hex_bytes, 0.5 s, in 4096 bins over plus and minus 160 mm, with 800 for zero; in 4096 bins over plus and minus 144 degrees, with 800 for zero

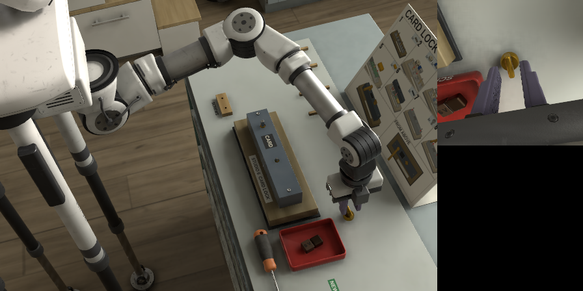R 199 1107 707, 0 100 1, 97 0 24, 25. Base. Camera 2013, -7 77 64, 100 10 0

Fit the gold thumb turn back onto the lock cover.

8047FD8B8800800800C65800800800
